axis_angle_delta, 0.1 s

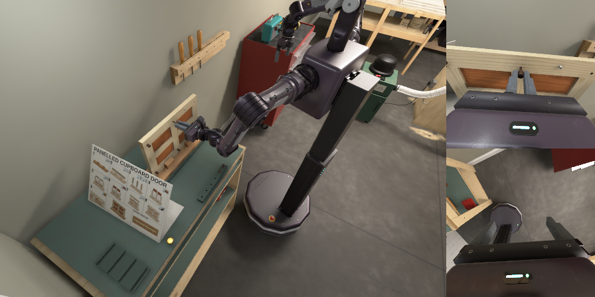R 430 -276 330, 0 0 -100, 0 -100 0, 110. L 427 555 275, 96 25 -13, 25 -97 0, 12. Base. Camera -257 997 1050, 43 -48 -76, -71 -70 5

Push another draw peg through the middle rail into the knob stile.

right position: 0.0 0.0 0.0; rotation: 0.98 0.17 -0.04 0.1
left position: 1.0 0.2 0.0; gripper: 1.0
base: 0.0 0.0 0.0
